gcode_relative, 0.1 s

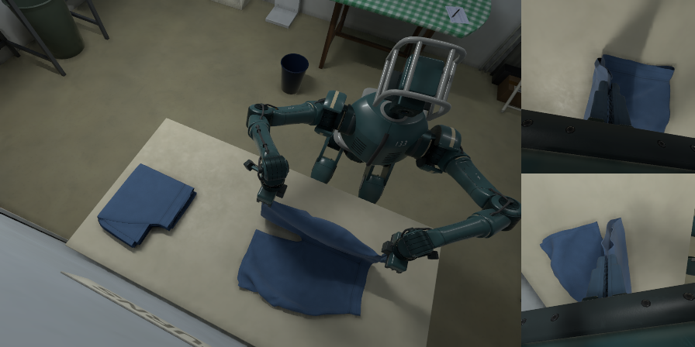R 496 -302 1056, -1 -1 -100, -100 3 1, 3. L 503 129 955, -1 0 -100, 100 -3 -1, 4. Base. Camera 860 -225 1915, -45 -14 -88, -37 93 4

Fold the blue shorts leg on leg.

T1 G91 G1 X-1.7 Y-1.1 Z0.0 A0.0 B0.0 C-0.2 S0.0
T2 G91 G1 X-0.2 Y-1.1 Z0.1 A0.0 B0.0 C0.0 S6.2
